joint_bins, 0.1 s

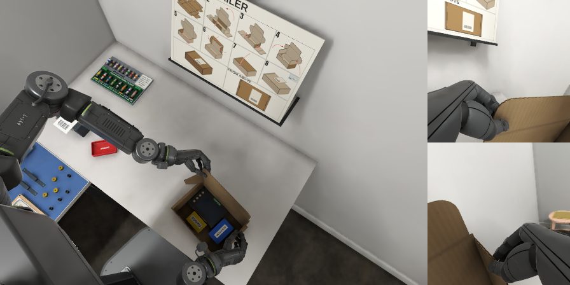R joints 10 46 -69 118 141 77 -16, 416 -168 191, 71 40 -58, 49 -87 1, 0, tips 14 35 104, 16 47 105, 3 45 106, -10 40 101, -23 41 92. L joints 64 47 -108 109 152 23 -18, 468 28 255, 0 -82 -57, -100 2 -3, 0, tips 13 -35 104, 18 -44 105, 4 -45 105, -10 -44 102, -24 -42 92. Torso joints 917. Base. Camera 321 -158 1112, 26 27 -93, 72 -70 0

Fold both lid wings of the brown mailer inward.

128 128 128 128 128 128 128 0 128 128 128 128 128 128 128 128 128 128 128 128 128 128 128 128 128 128 128 128 128 128 0 128 128 128 128 128 128 128 128 128 128 128 128 128 128 128 128 128 128 128
